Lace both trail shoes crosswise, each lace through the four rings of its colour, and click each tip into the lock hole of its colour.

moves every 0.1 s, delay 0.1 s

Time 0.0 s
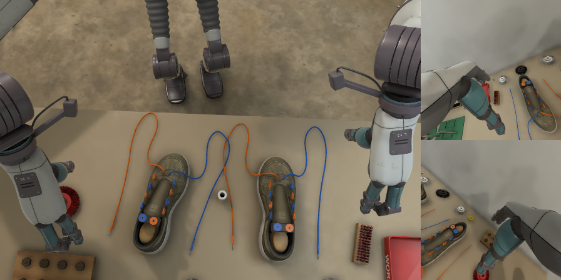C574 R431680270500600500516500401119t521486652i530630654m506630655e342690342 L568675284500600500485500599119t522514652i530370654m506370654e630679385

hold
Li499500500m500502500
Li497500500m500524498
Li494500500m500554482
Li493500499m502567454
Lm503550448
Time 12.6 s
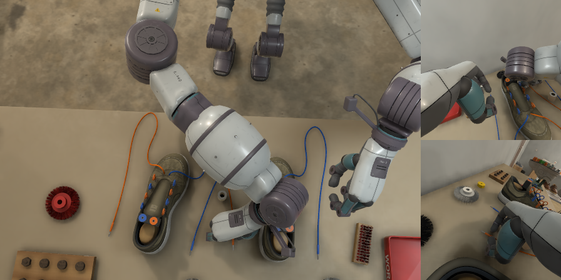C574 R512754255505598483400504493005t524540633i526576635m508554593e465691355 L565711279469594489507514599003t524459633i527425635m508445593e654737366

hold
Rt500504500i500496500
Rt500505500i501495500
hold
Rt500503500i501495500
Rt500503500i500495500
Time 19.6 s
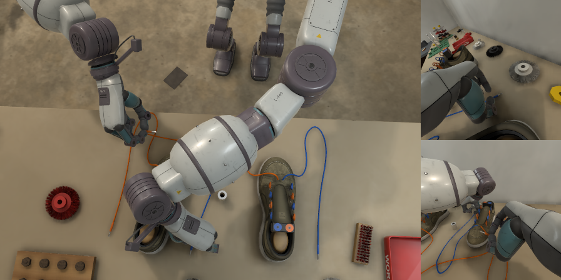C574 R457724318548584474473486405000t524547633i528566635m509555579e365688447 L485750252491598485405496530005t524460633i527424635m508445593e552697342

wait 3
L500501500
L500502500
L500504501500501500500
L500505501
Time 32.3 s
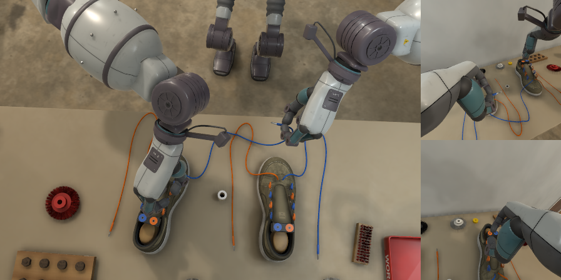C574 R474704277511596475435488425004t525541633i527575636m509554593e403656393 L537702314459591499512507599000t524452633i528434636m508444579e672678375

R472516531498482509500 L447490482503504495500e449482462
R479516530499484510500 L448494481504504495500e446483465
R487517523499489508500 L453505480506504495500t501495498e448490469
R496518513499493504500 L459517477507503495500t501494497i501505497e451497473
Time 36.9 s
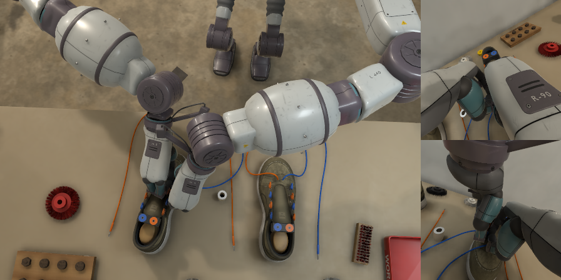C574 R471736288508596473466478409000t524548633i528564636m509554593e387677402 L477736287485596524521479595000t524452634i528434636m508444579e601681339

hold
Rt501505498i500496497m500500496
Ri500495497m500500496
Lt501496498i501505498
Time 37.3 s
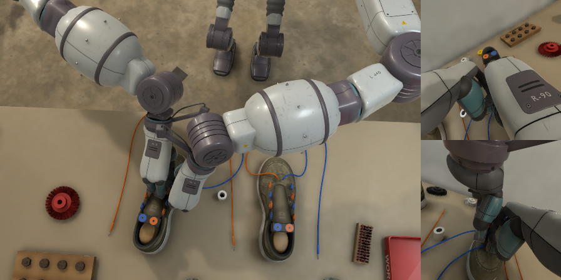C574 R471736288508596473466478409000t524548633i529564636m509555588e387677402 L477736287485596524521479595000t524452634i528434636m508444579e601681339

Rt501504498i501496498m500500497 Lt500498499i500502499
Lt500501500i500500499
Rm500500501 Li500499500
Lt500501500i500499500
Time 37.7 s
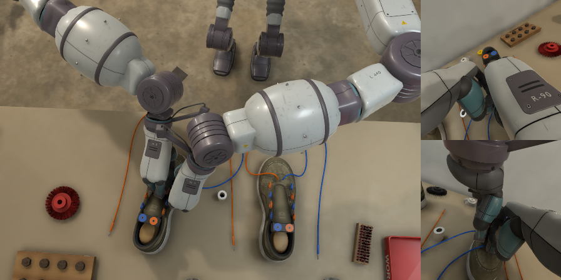C574 R471736288508596473466478409000t524548633i528564636m509555584e387677402 L477736287485596524521479595000t524453634i528433636m508444579e601681339

Rt501505498i501495497m500500501 Lt500502500i500498500
Rm500500498 Lt500503500i500497500
Rt501506497i501494496 Lt500506500i499494500m500501502
Li499493500m500501507
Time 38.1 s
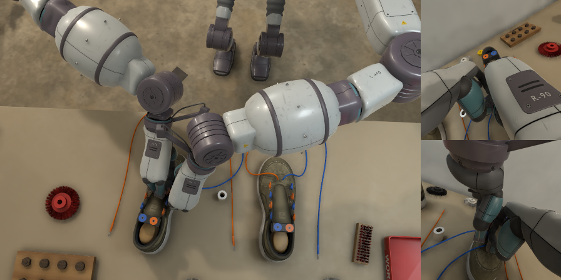C574 R471736288508596473466478409000t524548633i528564636m509555585e387677402 L477736287485596524521479595000t524455634i528431636m508444579e601681339

Rt501507497i501493496m500500498 Lm500502509
Lt500501500m500501509
Rt501508496i501492495m500501497 Lm500500507
Lm500499505
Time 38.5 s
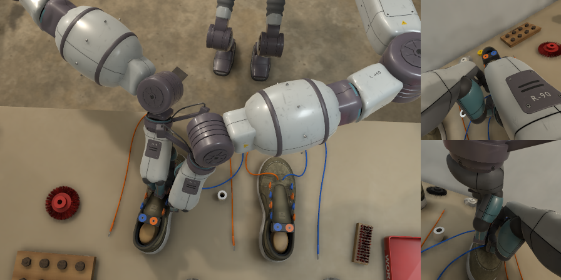C574 R471736288508596473466478409000t524548633i528564636m509555582e387677402 L477736287485596524521479595003t524459634i527425636m508447589e601681339

L501498500
Rt502509496i502491495m500500498 L502496499
L504494498499500499500m500500501
R499500501500499501500 L506492496e503491502
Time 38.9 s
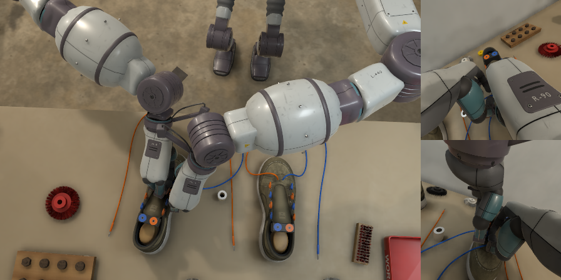C574 R471736288508596473466478409000t524548633i528564636m509556580e387677402 L478735287485596524521479595004t524459634i527424636m508446592e602681339

R498499501501499503500 L509491496
R496497501502500506500 L511490495
R496496501503500509500 L513492495
R495496501503499510500 L514491494
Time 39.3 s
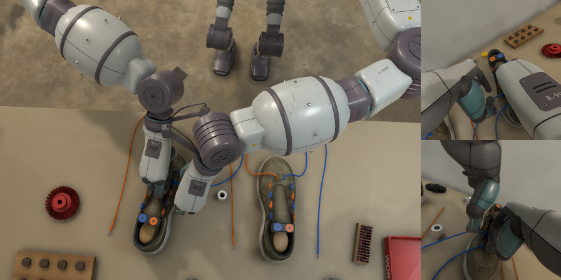C574 R470735289504597475468477408000t524548634i529564636m509555579e388675402 L481732285486596524521480596004t524459634i527424636m508446593e604678340

R495497502503499510500 L514491494
R494496502503500510500 L513491494
R496496501503500508500e508487495 L510494496
R497497500502500506500 L508496497
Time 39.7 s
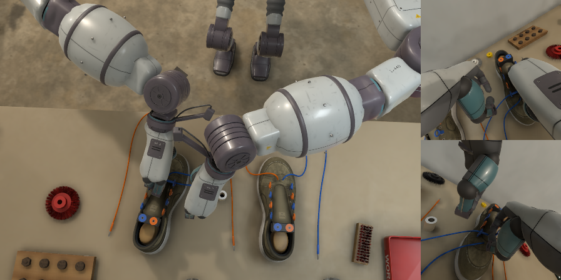C574 R467734289490597479472477407000t524548634i529564636m509555579e391671400 L487728283486596524521480596004t524459634i527424636m508446593e608677341

R498499500501500504500 L505498498
hold
hold
hold
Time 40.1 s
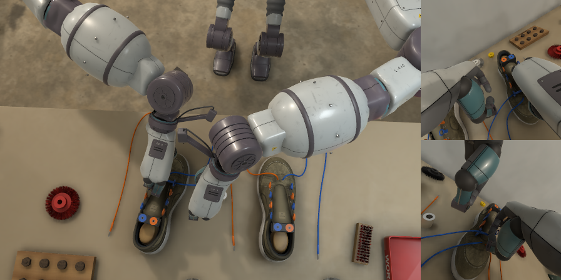C574 R466733290484597481474477406000t524548634i529564636m509555579e392668399 L490726282486596524521480596004t524459634i527424636m508446593e610677341

hold
Lt501502502i499497503
Lt501512512i496484514
Lt502528520i495464519
Lt499545516i496457513
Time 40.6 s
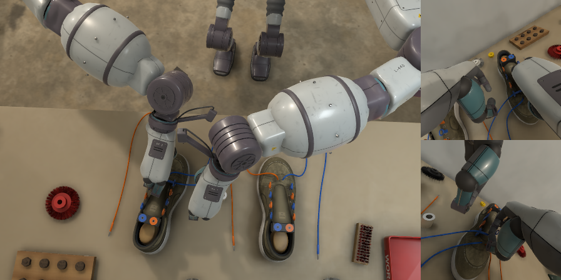C574 R466733290484597481474477406000t524548634i529564636m509555579e392668399 L489727282486596524521480596015t524466641i524414646m508446593e610677341

Lt498539507i499465502
Lt498526500i500482498
Lt498511498i500491498
Lt499506498
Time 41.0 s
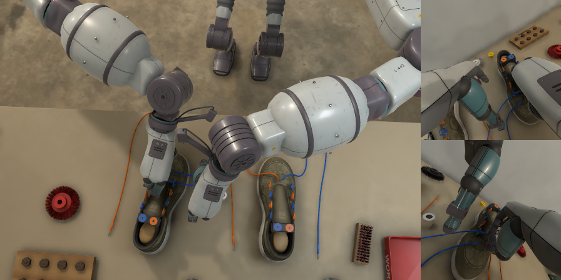C574 R466733290484597481473477406000t524548634i529564636m509555579e392668399 L489727282486596524521480596081t523510653i522372653m508446593e610677341

Ri501492495 Lt499503499
Rt501510495i501491494
hold
hold
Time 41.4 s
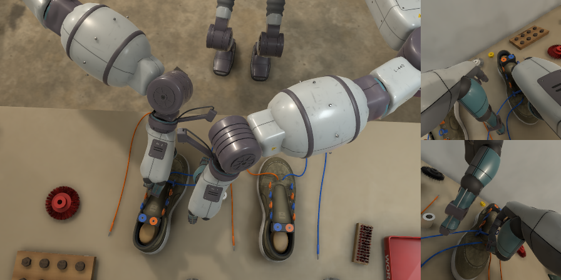C574 R466733290484597481473477406000t524548634i528564636m509555579e392668399 L489727282486596524521480596086t522514652i522370653m508446593e610677341

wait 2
R499499500 Lt500491501i500504501
R497497501 Lt500488502i500507502
R495496501 Lt500486501i500509502
R494495501 Lt500488500i500510501
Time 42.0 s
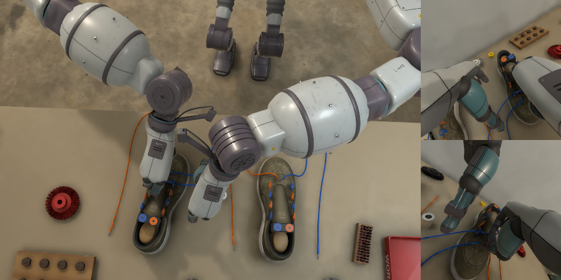C574 R465733290484597481474477406000t524548634i528564636m509555579e392668399 L489727282486596524521480596080t522510653i522373653m508446593e610677341

R493495501 Lt500489500i500511500
R492495501 Lt499489500i499511500
R492495501500500499500 L499499500499500501500t500489500i500510500
R492495500501500497500 L498497501498500502500t500489500i500510500
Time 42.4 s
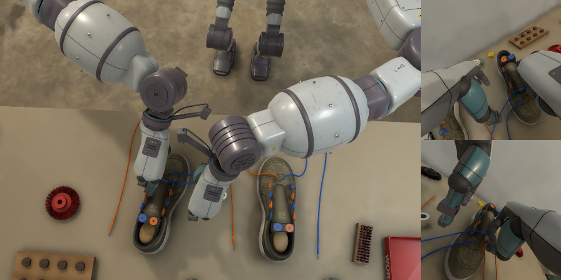C574 R462730290484597481473477406000t524548634i528564636m509555579e390668401 L489727282486596524521480596055t522493653i522388655m508446593e610677341

R494495498501501494500 L496494502495500504500t500490500i500511500e507497502
R496495496501502490500 L496491501491500506500t500490500i500511500e513495504
R498496496501502488500 L502488500488500507500t500491500i500511500
R499495495501502486500 L508487498487500508500t500492500i501511500
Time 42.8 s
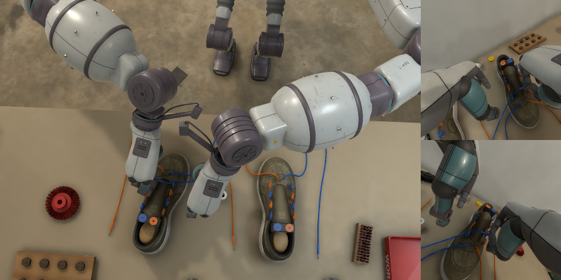C574 R460728289492598482470481407000t524548634i528564636m509555579e388669404 L488724282481597516522488597036t522480653i521401655m508446593e613676342

R499495494501502485500 L504487500486501509500t500492500i501511500
R498496494501502485500 L496487502486501509500t500491500i501511500
R498497494501502486500 L489488503487500509500t500490500i501511500
R498496495501502486500 L485488504487500509500t500490500i501511500e505504501
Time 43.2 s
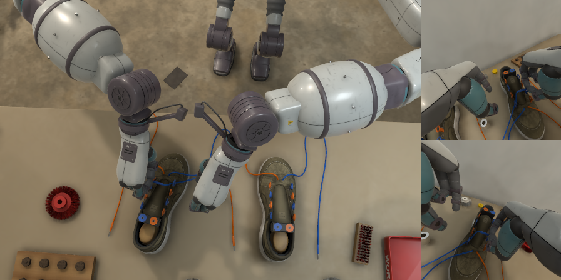C574 R461726287513598484464489407000t524548634i528564636m509555579e384673407 L488718281468595496523511597020t521470653i522414655m509446593e623678344

R499497495501502486500 L481489506487501508500t500496500i501506500
R499497495501502487500e495504506 L477490507488501508500t500497500i501504500
R499497496500502490500e496503505 L479497504491500506500t500499499i500502499
R499498498500501494500 L484503501495500504500t500494498i501507498m500500498
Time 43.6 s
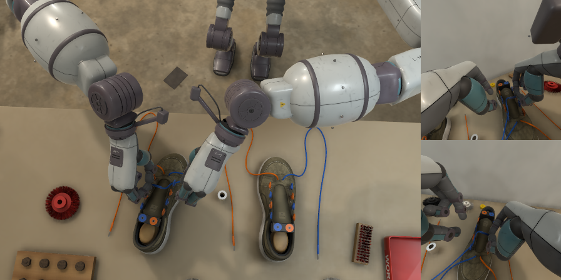C574 R461725285530594485461498408000t524548634i528564636m509555579e382676410 L481713283458589481521530593007t522462653i524423655m509446593e623680344

L487509500498500502500t500498500i500501500m500499500
R500500499 L488509500t500497499i500503499m500500499
L491508500t501493498i501506498m500500497
L494506500t500501501i500498501m500500501
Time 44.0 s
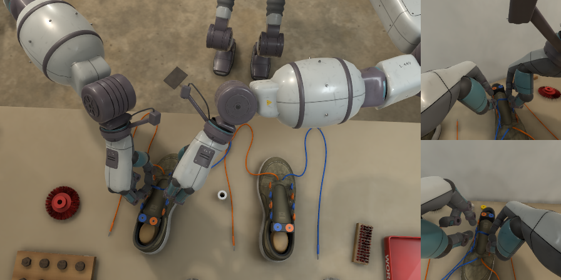C574 R461724284537592485459501409000t524548634i528564636m509555579e381677410 L474715283454585475520537591002t522459653i524427654m509445592e619684342

L497503500t500501501i500499501m500500501
Lt500497499i500503499m500500499
Lt499501501i499497501m500500501
Li499496501
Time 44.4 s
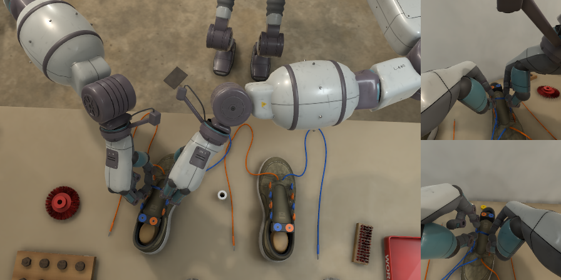C574 R461724284537592485459501409000t524548634i528564636m509555579e382677410 L472717283454585475519537591000t522457653i524429654m509446592e617685342

Lt499504501
L498501501500500499500
L497501501
L495502501499500498500
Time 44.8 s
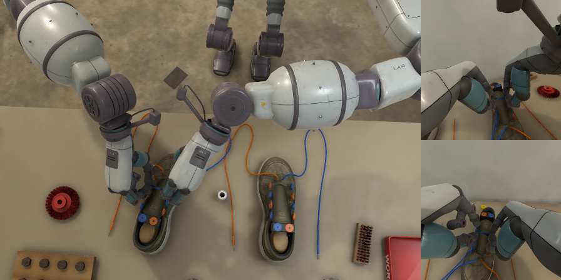C574 R461724284537592485459501409000t524548634i528564636m509555579e382677410 L472717283454585475520537591003t521459653i524425655m509446593e617685342

L493504500499500497500
L492504501e490495498
L493504501499500498500
L495504500499500498500
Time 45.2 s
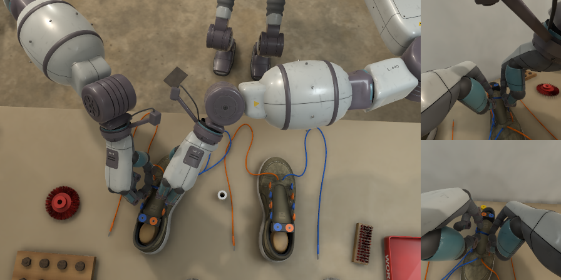C574 R461724284537592485459501409000t524548634i528564636m509555579e382677410 L469718284457586474521537590003t521459653i524425655m509446593e613684341

L496505500
L497504500
L498502500
hold
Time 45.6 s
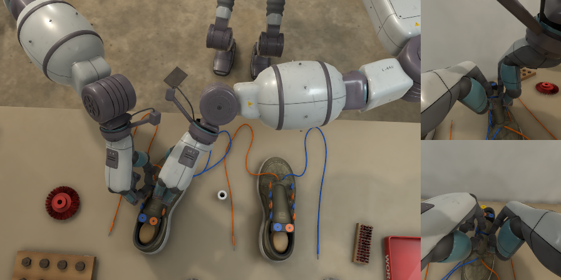C574 R461724284537592485459501409000t524548634i528564636m509555579e382677410 L467720284458587474521538590003t521459653i524425655m509446593e611684340

L500500500
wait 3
Lt500497500i500504500
Lt500495500i500505500
Li501506500
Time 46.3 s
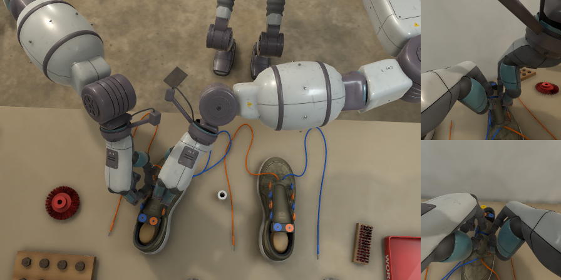C574 R461724284537592485459501409000t524548634i528564636m509555579e381677410 L467720283458587474521538590003t521459653i524426655m509446593e611685340

Lt500496500i501506500
Lt500496500i501506500
Lt500499500i500503499
Lt501494498i501508497m500500497
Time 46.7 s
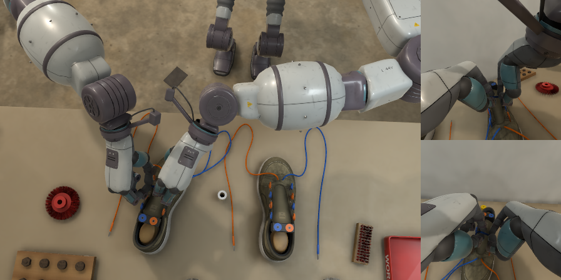C574 R461724284537592485459501409000t524548634i528564636m509555579e381677410 L467720283458587474521538590000t521454653i525431656m509446593e611685340

Lt502488496i502512495m500501496
Lt502481494i503517494
Lt502481495m500500496
Lm500500496
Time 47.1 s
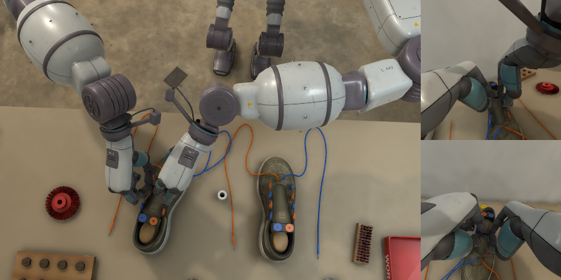C574 R461724284537592485460501409000t524548634i528564636m509555579e381677410 L467720283458587474521538590000t521455654i525436655m509446590e611684340

Lt502480494m500500496
Lt502480494i503516494m500500496
Rt501505498i501495497
Rt500501500i500499500 Lm500500496
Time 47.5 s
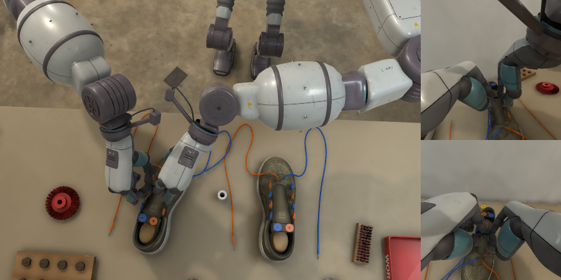C574 R461724284537592485460501409000t524548634i528564636m509555579e381677410 L467720283458587474521538590000t521455654i526436655m509446585e611685340

Rt500499500i500501500
Li501516494m500500497
Rt500499500i500502500
Rt501499499 Lt502479494m500499498
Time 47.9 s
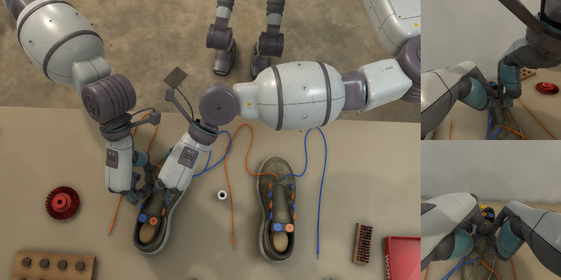C574 R461724284537592485459501409000t523546634i528565636m509555579e381677410 L467720283458587474521538590000t521455654i526437655m509446581e611685340

Rt500495499i499505500m500500501 L500500500
Rt501491499i499509500m500499506
Rt501491499i499508499m500500507
Rt501497500m500500507
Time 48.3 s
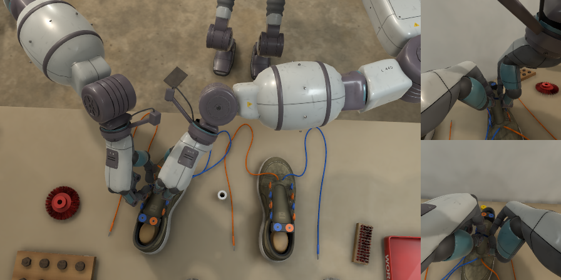C574 R461724284537592485459501409000t524542633i527570636m509555581e381677410 L467720283458587474521538590000t519456655i525437654m509445579e611685340

Rt500502500m500500507 Lt505478493i503516494m500499500
Rt500504500m500499506
R499500501m500500505
R497499502
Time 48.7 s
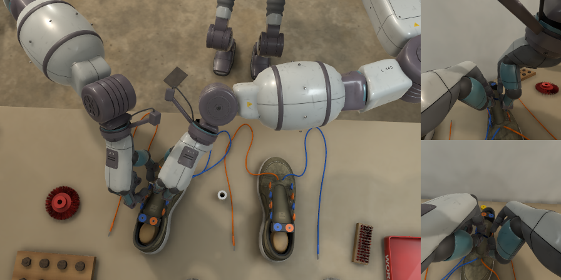C574 R461724284537592485459501409005t524539633i527575635m509555589e381677410 L467720283458587474521538590000t518456655i526437654m509445579e611685340

R493499503 L500501500
R489500504 L501504499
R486503506501501501500 L502508498501500502500
R484507507501501502500 L503512497501500503500
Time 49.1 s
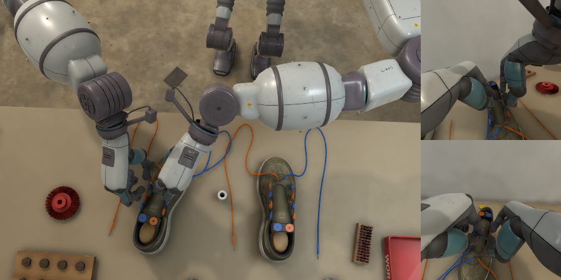C574 R458724286537592485459501409003t524541633i527575635m509555593e380677413 L467721283458587474521538590000t518456655i527438654m509444579e611685340

R486509505501501502500 L504514497500500503500
R491509503 L503515498500500502500e504511500
R495507502501501501500 L501512499e502506500
R499504501 L500508500
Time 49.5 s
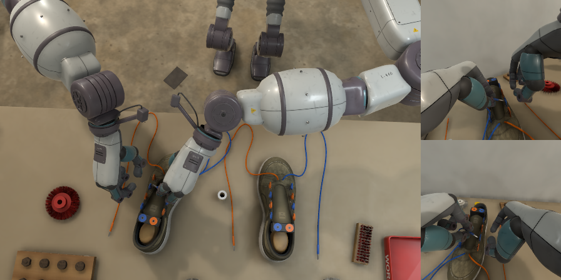C574 R452727288534593485458501409003t524541633i527575635m509555593e378679416 L468726282455585474520538590000t518456655i527438654m509444579e613690340

R501501500 L499504500
hold
L500500500
hold
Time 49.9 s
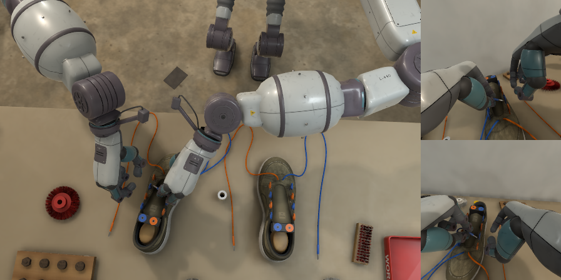C574 R452728288534593486457502410003t524541633i527575635m509555593e378679416 L468729282455585474520538590000t518456655i527438654m509444579e613692340

hold
R501501499 L500500500501498503500
L500500500501495505500
R502503499500499500500 L501500501501493507500
R503503499 L500500502501491509500
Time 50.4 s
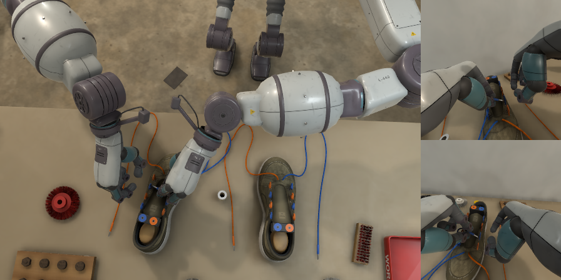C574 R452729288534593486457502410003t524541633i527575635m509555593e378679415 L468729282452584474515537591000t518456655i527438654m509444579e613694340

R504504498e502496498 L497501502501492508500
R505505498499500501500e502497497 L494501503500495505500e492506498
R505505498 L492502503
R505506498500500500500 L491502503
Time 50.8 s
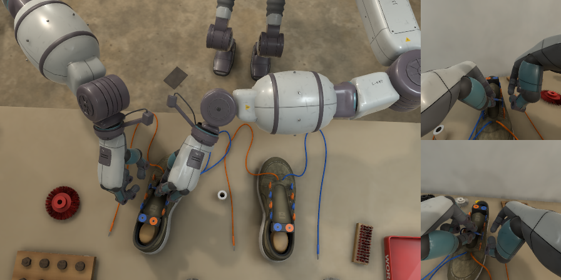C574 R454731287533593485458501409003t524541633i527575635m509555593e379679414 L466728283446578469501537593000t518456655i527438654m509444579e612699340

R505506498 L492502502
R506506498 L494501502
R505504498
R503502499 L499500501
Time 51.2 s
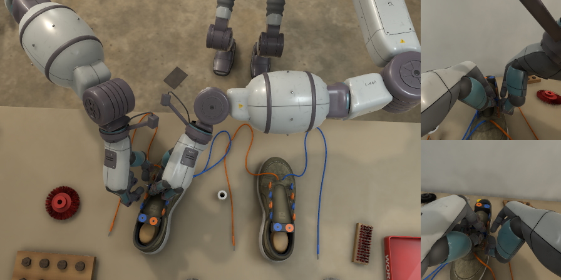C574 R457733286533593486458501409003t524541633i527575635m509555593e380680412 L463729284446579469501537593000t518456655i527438654m509444579e609700339

R501501500
R500501500
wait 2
Rt500501500i500498500
Rt500504500i501495500
hold
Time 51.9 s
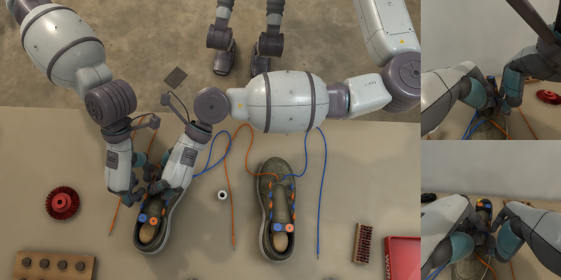C574 R457734286533593485458501409003t524541633i527575635m509555593e380680412 L463729284446579469501537593000t518456655i527438654m509444579e608700339

Rt500504500i501495500
Rt500504500i500495500
Ri500495500
Rt500504500
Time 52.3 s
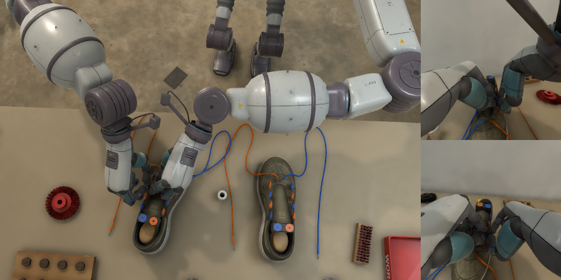C574 R457734286533593485458501409000t524545633i528569635m509555593e380680412 L463729284446579469501537593000t518456655i527438654m509444579e608700339

Rt499504500
Rt500504500
Rt500501498i500497498m500500499
Rt501501498i501496498m500499497
